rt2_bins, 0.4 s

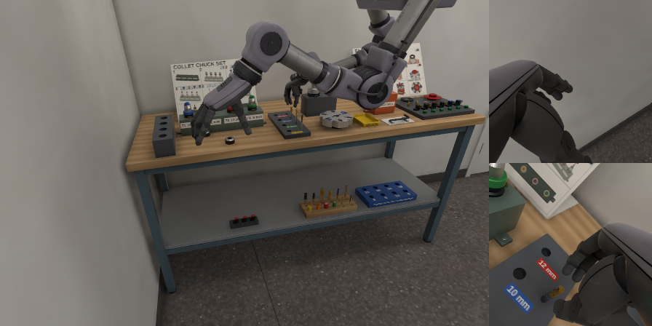R 187 -391 917, 0 0 -100, 28 -96 0, 32, tips 15 23 124, 23 70 125, 5 70 125, -11 40 66, -27 38 60. L 569 255 1085, 0 0 -100, -100 0 0, 96, tips 15 12 123, 26 -105 124, 5 -106 125, -16 -106 122, -40 -102 103. Base. Camera 612 882 1357, -12 -86 -49, -98 17 -5

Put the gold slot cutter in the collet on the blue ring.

0 129 128 111 128 128 128 208 128 131 128 127 121 128 128 122 128 128 128 128 128 128 128 128 128 128 128 128 128 0 128 128 128 128 128 128 128 128 128 128 128 128 128 128 128 128 128 128
